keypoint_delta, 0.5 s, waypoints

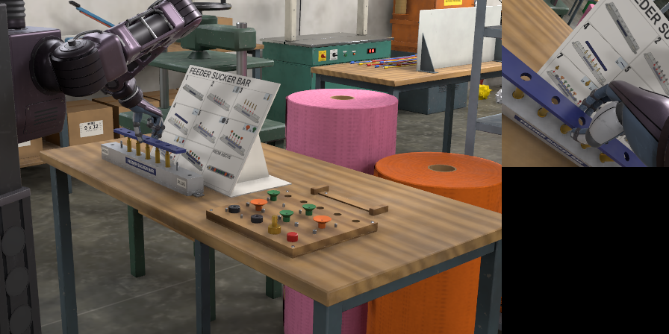R -274 449 1884, -2 100 1, 79 1 62, 25, tips 13 21 104, 20 58 105, 6 58 105, -9 35 47, -18 35 43. Base. Camera 550, 0 27 96, 100 0 0

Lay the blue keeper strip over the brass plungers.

R500510500511500509488500490t502520494i499489497m499490496r500500500l500500500 B500500500
